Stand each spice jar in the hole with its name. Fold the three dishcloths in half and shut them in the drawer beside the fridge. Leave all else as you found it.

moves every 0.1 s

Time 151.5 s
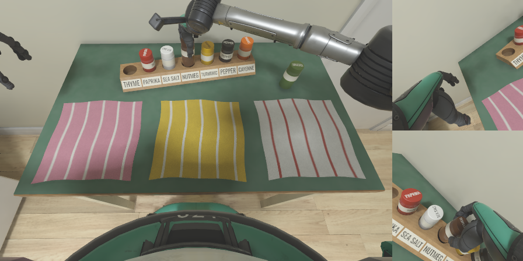C562 R490596376497599514475486596037t515518624i523569625m506570625r490543556l478542551e570547298 L384583334499600500509500400084t515503624i523404626m507404625r490460566l479461560e370524227 E500555

R500504500
R500505500
R500505500
R500505500
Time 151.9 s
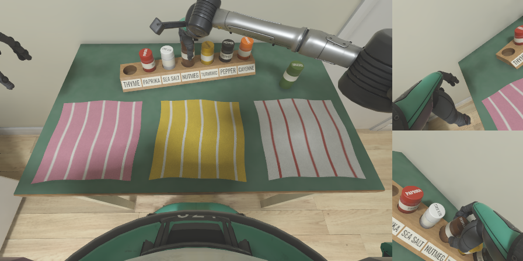C562 R490599377497599514475486596037t515518624i523569625m506570625r490543556l478542551e570548298 L384583334499600500509500400084t515503624i523404626m507404625r490460566l479461560e370524227 E500555

R500505499
R500505499
R500504500
R500504500
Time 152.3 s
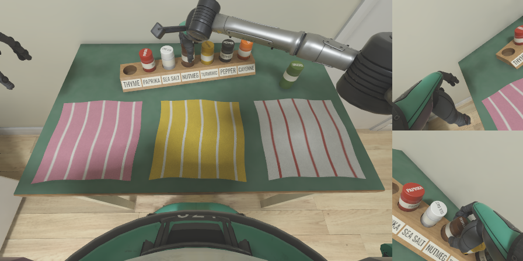C562 R490601377497599514475486596037t515518624i523569625m506570625r490543556l478542551e569549298 L384583334499600500509500400084t515503624i523404626m507404625r490460566l479461560e370524227 E500555

R500505499
R500505499
R500505500
R500505500
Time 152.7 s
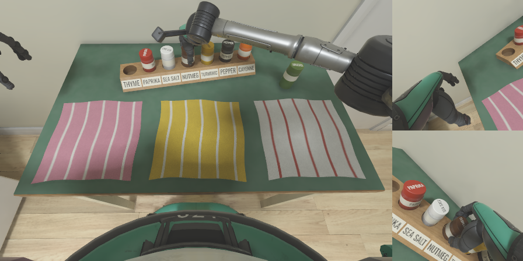C562 R490604377497599514475486596037t515518624i523569625m506570625r490543556l478542551e569550298 L384583334499600500509500400084t515503624i523404626m507404625r490460566l479461560e370524227 E500555

R500499500
hold
hold
hold
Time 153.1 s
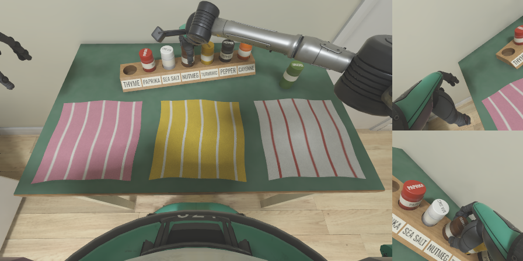C562 R490603377497599513475486596037t515518624i523570625m506570625r490543556l478542551e569550298 L384583334499600500509500400084t515503624i523404626m507404625r490460566l479461560e370524227 E500555

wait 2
Rt501519496i499491498m500491497
Rt501508499i500496499m500496499
Rt500499500i500501500m500501500
Rt500499500
Rt500499500i500502500m500502500
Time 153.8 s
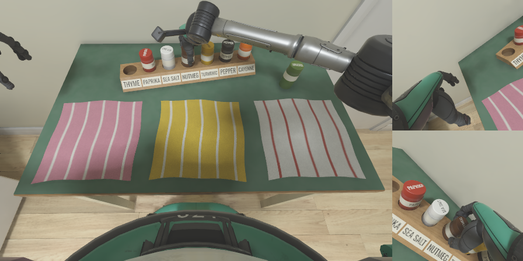C562 R490603377497599514475486596041t515516624i524571625m506571626r490543556l478542551e569550298 L384583334499600500509500400084t515503624i523404626m507404625r490460566l479461560e370524227 E500555

Rt500498500i500502500m500502500
Rt500496500i500505500m500505500r500500501
Rt500491500i500511500m500512500r500498503l500498504
Rt500488500i500516500m500516500r500498506l500499503
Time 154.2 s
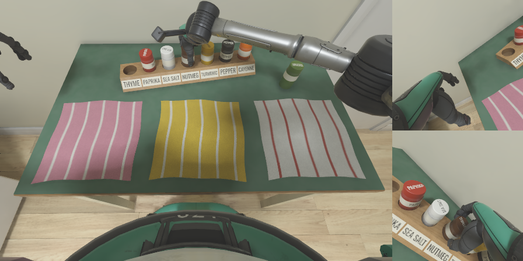C562 R490603377497599514475486596055t515510624i524579626m506580626r490541558l478540553e569550298 L384583334499600500509500400084t515503624i523404626m507404625r490460566l479461560e370524227 E500555

Rt500488500i500515500m500515500r500500504l501498506
Rt500494500r500500503l501499504
Rr500500502l501499504
Rr500500502l500500502
Rr500500502l500500502
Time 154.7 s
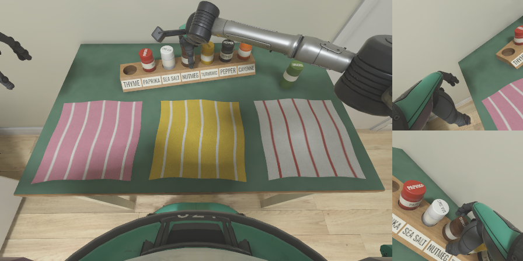C562 R490603377497599514475486596075t515502624i524591626m506592626r490541563l479539559e569550298 L384583334499600500509500400084t515503624i523404626m507404625r490460566l479461560e370524227 E500555

Rr500500502
hold
Rr500499501
Rt500499500i500502500m500502500r500499501
R500493499
R500485499r500500501
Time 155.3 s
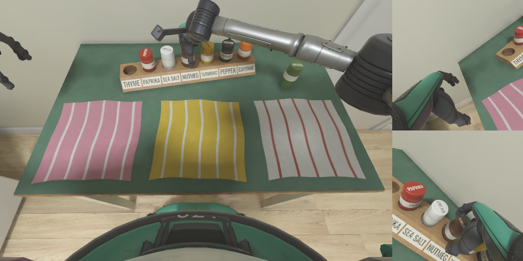C562 R490601376497599514475486596077t514501624i524593626m506593626r490540566l479539560e569549298 L384583334499600500509500400084t515503624i523404626m507404625r490460566l479461560e370524227 E500555

R501475500
R501468500
R505466499500501500500
R511468497500502500500
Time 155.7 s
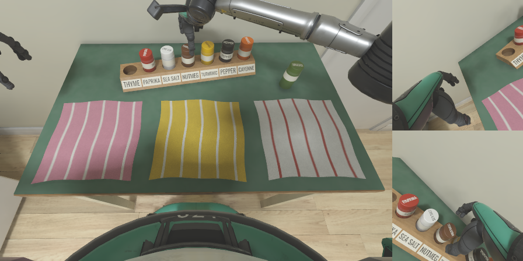C562 R492588376497599514476486596078t514501624i524593626m506594626r490540566l479539560e571544299 L384583334499600500509500400084t515503624i523404626m507404625r490460566l479461560e370524227 E500555

R522478495500503500500
R533489492500505500500
R540495491499506500500
R543497491499507500500
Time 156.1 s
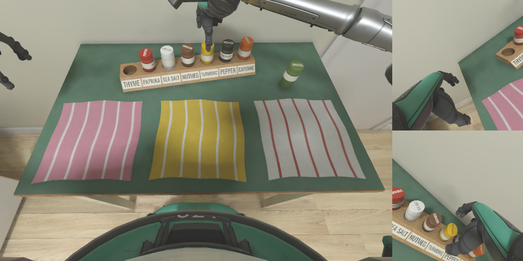C562 R506583373498599514484486598078t514501624i524593626m506594626r490540566l479539560e582541296 L384583334500600500509500400084t515503624i523404626m507404625r490460566l479461560e370524227 E500555

R543498490500507500500
R542498490500506500500
R542497490499506500500
R542498490499507500500
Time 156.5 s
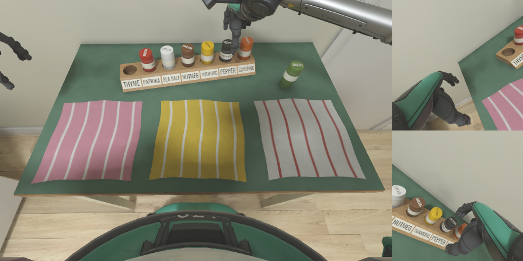C562 R525582369499599515494485599078t514501624i524593626m506594626r490540566l479539560e596540288 L384583334500600500509500400084t515503624i523404626m507404625r490460566l479461560e370524227 E500555

R543499490499507500500
R543500491499506500500
R542501491500506500500
R542502491500505500500
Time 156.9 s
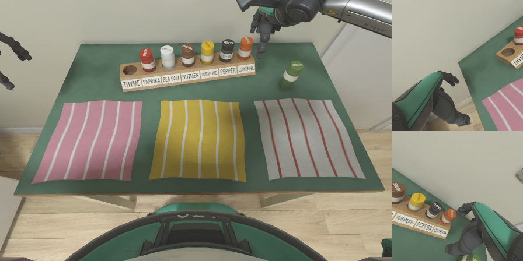C562 R544583365500599515503485599078t514501624i524593626m506594626r490540566l479539560e608539278 L384583334500600500509500400084t515503624i523404626m507404625r490460566l479461560e370524227 E500555

R542503491500505500500
R542504491499505499500
R542504491499505499500
R542503491500505500500
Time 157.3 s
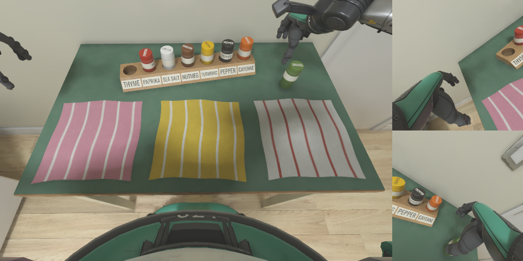C562 R563584361501599514511486598078t514501624i524593626m506594626r490540566l479539560e616538267 L384583334499600500509500400084t515503624i523404626m507404625r490460566l479461560e370524227 E500555

R538506492500505500500
R532509494500504500500
R524510496500503500500
R516510498500503500500
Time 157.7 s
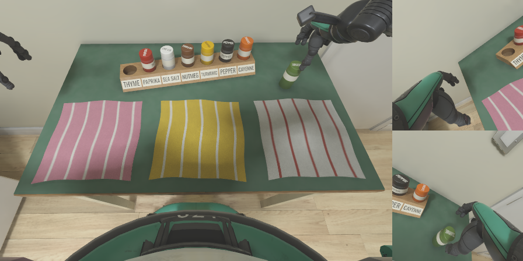C562 R575588359502599514516486598078t514501624i524593626m506594626r490540566l479539560e621537259 L384583334499600500509500400084t515503624i523404626m507404625r490460566l479461560e370524227 E500555

R507508499
R502503500
hold
hold
R500503500
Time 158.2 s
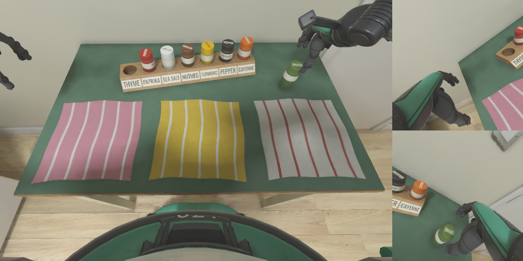C562 R577589359502599514517486597078t514501624i524593626m506594626r490540566l479539560e621537258 L384583334499600500509500400084t515503624i523404626m507404625r490460566l479461560e370524227 E500555

R500508500
R500513500
R500516500
R500518500499500500500
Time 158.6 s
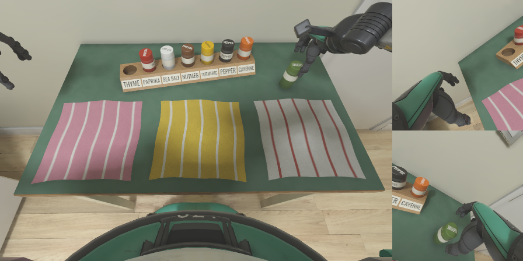C562 R577595359502599514517486597078t514501624i524593626m506594626r490540566l479539560e621538258 L384583334499600500509500400084t515503624i523404626m507404625r490460566l479461560e370524227 E500555

R500519501
R500519501
R500517500
R500513500
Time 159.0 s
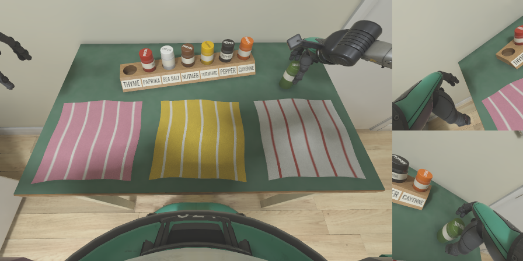C562 R577603359502599513517487598078t514501624i524593626m506594626r490540566l479539560e620541259 L384583334499600500509500400084t515503624i523404626m507404625r490460566l479461560e370524227 E500555

R500509500
R500505500
hold
hold
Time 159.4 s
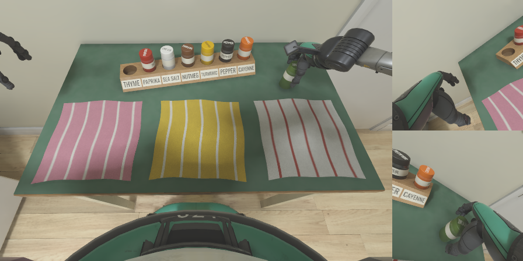C562 R576606359502599513517487598078t514501624i524593626m506594626r490540566l479539560e620542260 L384583334499600500509500400084t515503624i523404626m507404625r490460566l479461560e370524227 E500555

hold
Rt501505500i500496500m500496500
hold
Ri500496500m500496500
Rt500504500i500496500m500495500
Rt500504500i500496500m500495500
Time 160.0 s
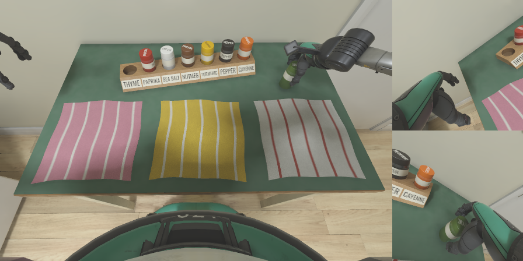C562 R576606359502599513517486598068t515506624i524588626m506589626r490540566l479539560e620542260 L384583334499600500509500400084t515503624i523404626m507404625r490460566l479461560e370524227 E500555

Rt500504500i500496500m500495500
Rt500504500i500496500m500495500
Rt500504500i500496500m500495500
Rt500504500i500496500m500495500
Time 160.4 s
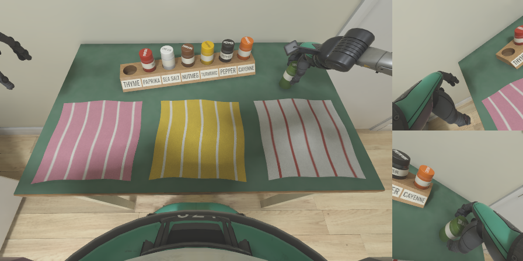C562 R577606359502599513517486598057t515511624i524583626m506582626r490540566l479539560e620542260 L384583334499600500509500400084t515503624i523404626m507404625r490460566l479461560e370524227 E500555

Rt500504500i500495500m500494500
Rt500504500i500495500m500494500
Rt500504500i500495500m500494500
Rt500504500i500495500m500494500
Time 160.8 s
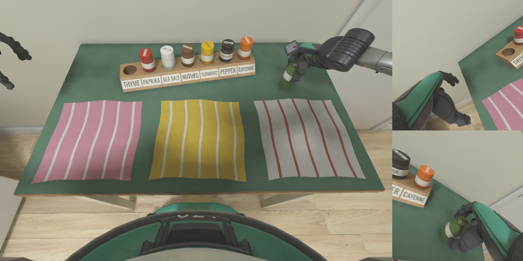C562 R577606359502599513517486598046t515515624i524578626m506575626r490540566l479539560e620542260 L384583334499600500509500400084t515503624i523404626m507404625r490460566l479461560e370524227 E500555

Rt500504500i500494500m500494500
Rt500504500i500494500m500494500
Rt500499500i500494500m500499500
Ri500497500
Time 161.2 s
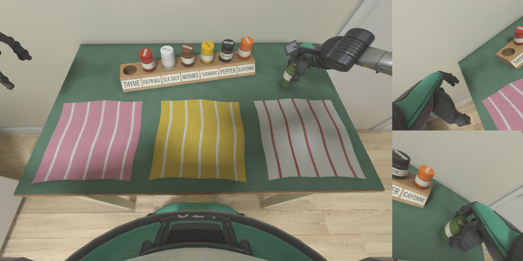C562 R577605359502599513517486598040t515517625i524572626m506571626r490540566l479539560e620542260 L384583334499600500509500400084t515503624i523404626m507404625r490460566l479461560e370524227 E500555

Rt500508499i499497499m500495498r500500499l500500499
Rt501518497i499494498m500491497r500500497l500500497
Rl501500497
Ri499493498r500500497
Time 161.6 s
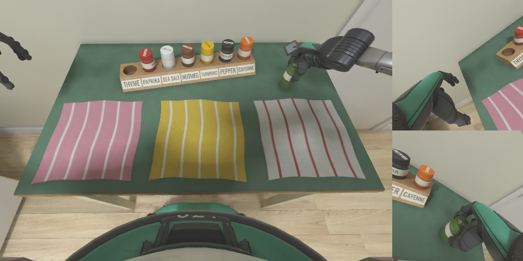C562 R577606359502599513517487598038t515518624i524571625m506570626r490540564l479539557e620542260 L384583334499600500509500400084t515503624i523404626m507404625r490460566l479461560e370524227 E500555

Ri499493499r500500497l501501497
R500499500
Rr500500497
Rr500500497l500500498
R500495500
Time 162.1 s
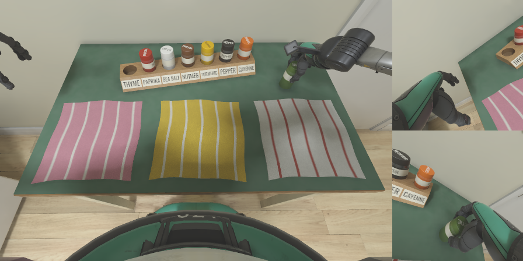C562 R576606359502599513517487598038t515518624i524570625m506570626r490540560l479540554e620542260 L384583334499600500509500400084t515503624i523404626m507404625r490460566l479461560e370524227 E500555

R500487500r500501497l500500498
R500477500
R499469499
R491469498500498499500t501518497i499492498m500491497r499501499l500501499
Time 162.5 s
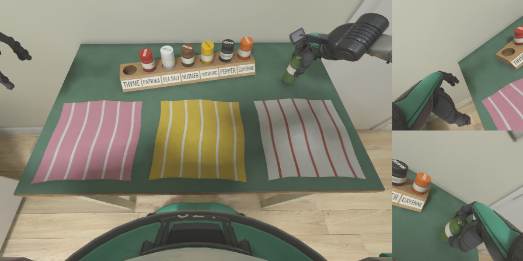C562 R576597359502599514517486598037t515518624i524570626m506570626r490541557l479540552e620539259 L384583334499600500509500400084t515503624i523404626m507404625r490460566l479461560e370524227 E500555

R481474497500496499500t501520496i499491498m500490497
R470481496500495500500t501522495m500489496r499501499
R462487495500494500500r500502499l500501499
R457491494500493500500i499490498e492500516
